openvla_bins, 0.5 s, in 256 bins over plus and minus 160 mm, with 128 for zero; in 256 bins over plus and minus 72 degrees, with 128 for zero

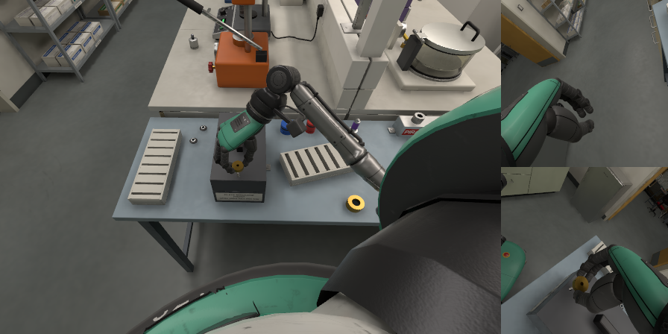R -30 -6 570, 0 61 80, -94 27 -20, 20, tips 15 29 124, 24 64 126, 6 64 125, -10 42 56, -22 41 51. L -550 173 310, -2 58 82, 48 72 -50, 9, tips 14 -35 124, 23 -59 126, 6 -59 125, -10 -41 66, -21 -40 59. Base. Head -29 54. Camera 630, 0 -58 -81

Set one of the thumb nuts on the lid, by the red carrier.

128 135 137 127 128 128 15 128 128 128 128 128 128 128 128 128 128 128 128 128 128 128 128 128 128 128 128 128 22 128 128 128 128 128 128 128 128 128 128 128 128 128 128 128 128 128 128 128 128
